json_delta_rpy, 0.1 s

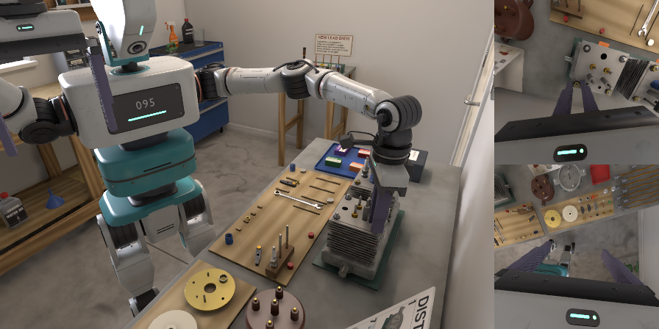R 420 -200 461, 0 0 -100, 0 -100 0, 128. L 636 323 166, 0 0 -100, -73 68 0, 21. Base. Camera 953 -205 652, -73 46 -50, 55 83 -5

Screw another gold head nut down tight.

{"left": {"rotation": {"roll": 0.0, "pitch": 0.0, "yaw": 12.4}}}
